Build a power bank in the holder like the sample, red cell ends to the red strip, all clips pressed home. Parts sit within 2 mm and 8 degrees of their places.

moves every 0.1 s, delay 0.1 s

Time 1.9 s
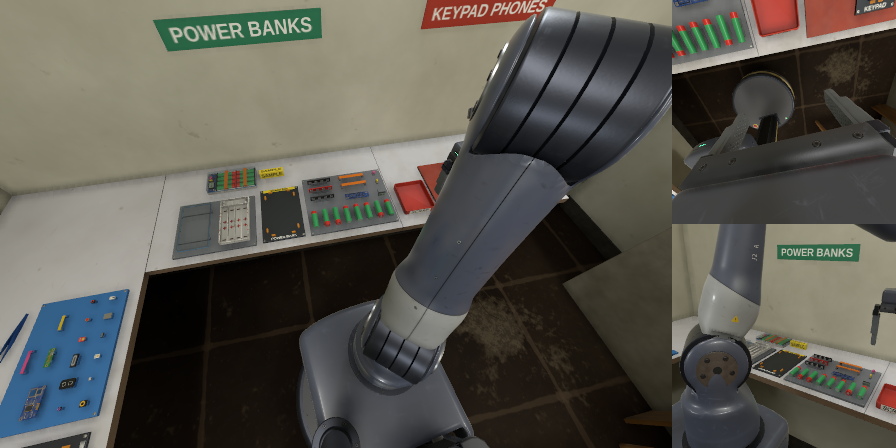C556 R577622359500600499596500530110e539525293

hold
B502504500
B509516500
B517530500
B522540500
B524543500
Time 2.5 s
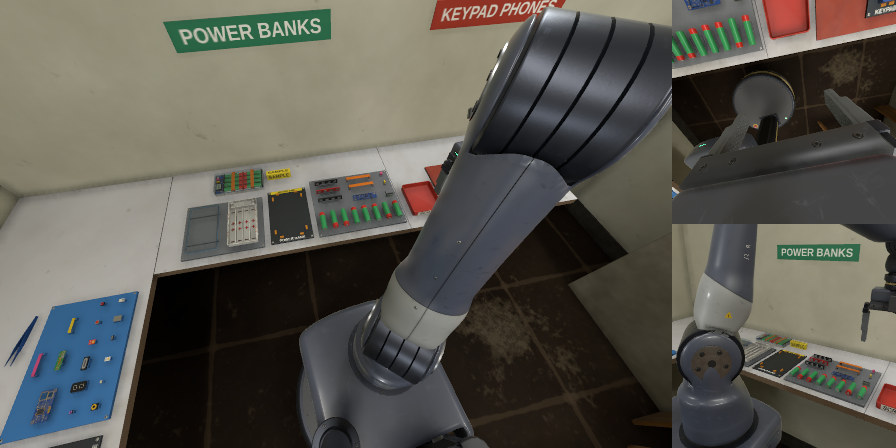C556 R577622358500600499596500530110e539525293

B523541499
B518533499
B511519500
hold
hold
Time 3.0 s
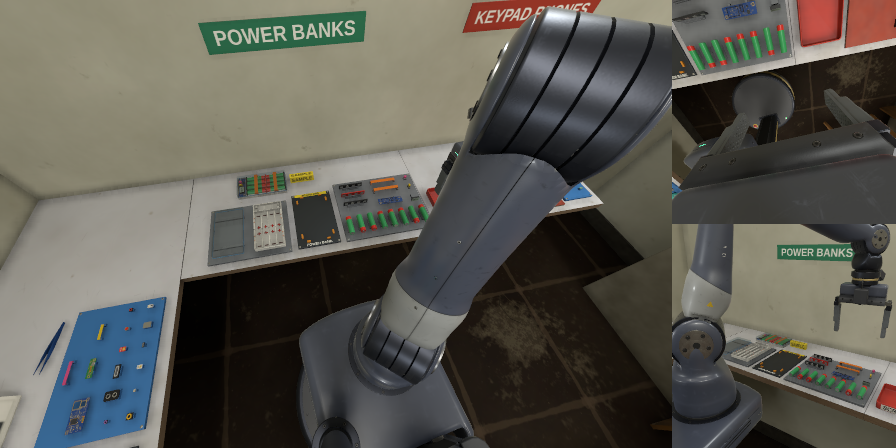C556 R578622358501600499596500529110e540525293

hold
hold
hold
hold
hold
R497501500
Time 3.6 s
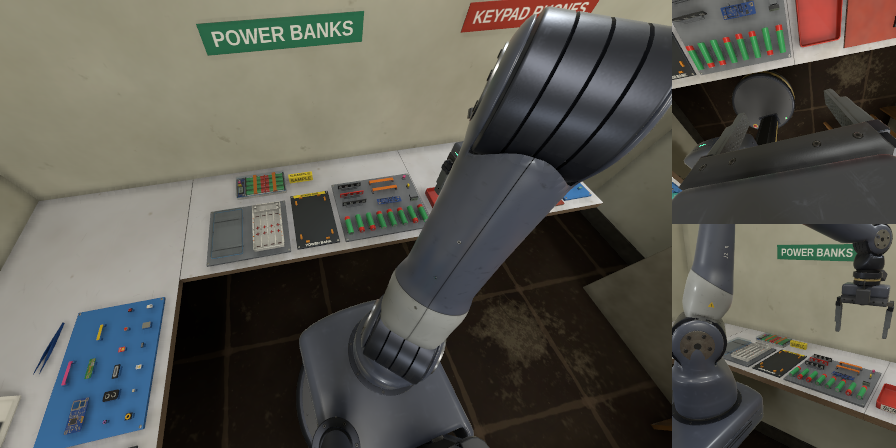C556 R577622359500600499596500529110e539525293

R491503500
R476507501
R461512503500501500500
R447517504500502500500
R438520504
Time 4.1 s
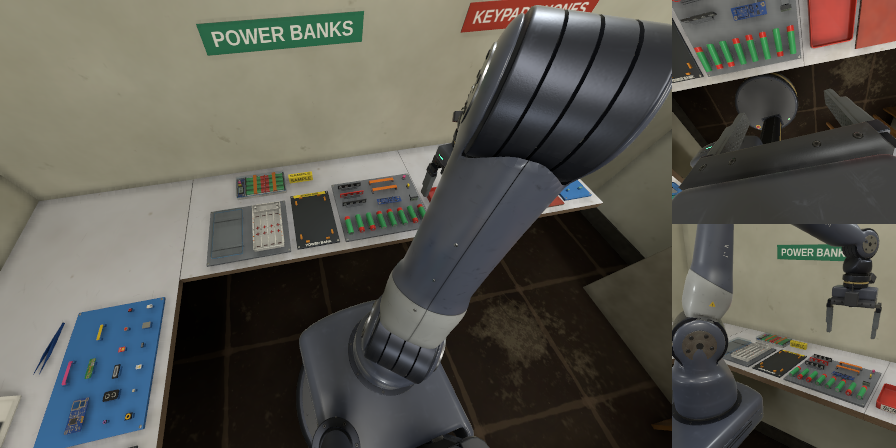C556 R564626360501600499596500528110e535524293

R434521504500501500500
R433522504500502500500
R432522505500502501500
R433522505
R433522505500501501500
